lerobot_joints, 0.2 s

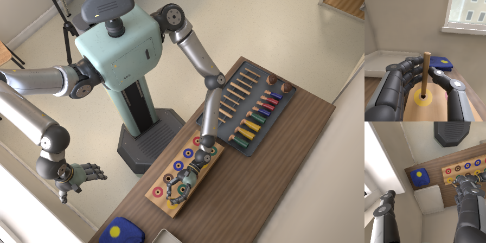R joints -5 141 11 103 -77 49 27, 431 -441 462, 0 0 -100, 0 100 0, 126, tips 0 -75 145, 23 74 147, 0 74 147, -23 74 147. L joints 46 12 -78 65 -4 26 135, 590 -217 131, 22 -98 -3, -98 -22 -1, 8, tips 0 14 144, 23 -12 146, 0 -12 146, -23 -12 146. Torso joints 771. Base. Camera 882 -292 1454, -37 24 -90, 64 76 -6
{"right_j1.pos": -5.1, "right_j2.pos": 140.9, "right_j3.pos": 11.1, "right_j4.pos": 103.4, "right_j5.pos": -76.9, "right_j6.pos": 49.4, "right_j7.pos": 27.2, "right_grip.pos": 100, "right_thumb_x.pos": 0.0, "right_thumb_y.pos": -75.3, "right_thumb_z.pos": 145.1, "right_index_x.pos": 23.0, "right_index_y.pos": 73.7, "right_index_z.pos": 146.7, "right_middle_x.pos": 0.0, "right_middle_y.pos": 73.7, "right_middle_z.pos": 146.7, "right_ring_x.pos": -23.0, "right_ring_y.pos": 73.7, "right_ring_z.pos": 146.7, "left_j1.pos": 46.4, "left_j2.pos": 11.7, "left_j3.pos": -78.4, "left_j4.pos": 65.2, "left_j5.pos": -4.4, "left_j6.pos": 26.2, "left_j7.pos": 135.0, "left_grip.pos": 6, "left_thumb_x.pos": 0.0, "left_thumb_y.pos": 14.0, "left_thumb_z.pos": 144.2, "left_index_x.pos": 23.0, "left_index_y.pos": -11.7, "left_index_z.pos": 146.2, "left_middle_x.pos": 0.0, "left_middle_y.pos": -11.8, "left_middle_z.pos": 146.1, "left_ring_x.pos": -23.0, "left_ring_y.pos": -11.8, "left_ring_z.pos": 146.2, "t1.pos": 770.5, "forward.pos": 0.0, "left.pos": 0.0, "turn_left.pos": 0.0}

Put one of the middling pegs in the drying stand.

{"right_j1.pos": -5.1, "right_j2.pos": 140.9, "right_j3.pos": 11.1, "right_j4.pos": 103.4, "right_j5.pos": -76.9, "right_j6.pos": 49.4, "right_j7.pos": 27.2, "right_grip.pos": 100, "right_thumb_x.pos": 0.0, "right_thumb_y.pos": -75.3, "right_thumb_z.pos": 145.1, "right_index_x.pos": 23.0, "right_index_y.pos": 73.6, "right_index_z.pos": 146.8, "right_middle_x.pos": 0.0, "right_middle_y.pos": 73.6, "right_middle_z.pos": 146.8, "right_ring_x.pos": -23.0, "right_ring_y.pos": 73.6, "right_ring_z.pos": 146.8, "left_j1.pos": 46.1, "left_j2.pos": 11.2, "left_j3.pos": -78.5, "left_j4.pos": 64.3, "left_j5.pos": -4.3, "left_j6.pos": 26.7, "left_j7.pos": 134.7, "left_grip.pos": 0, "left_thumb_x.pos": 0.0, "left_thumb_y.pos": 4.8, "left_thumb_z.pos": 140.8, "left_index_x.pos": 23.0, "left_index_y.pos": -6.9, "left_index_z.pos": 144.5, "left_middle_x.pos": 0.0, "left_middle_y.pos": -6.7, "left_middle_z.pos": 144.5, "left_ring_x.pos": -23.0, "left_ring_y.pos": -7.0, "left_ring_z.pos": 144.7, "t1.pos": 770.5, "forward.pos": 0.1, "left.pos": -0.2, "turn_left.pos": 0.0}
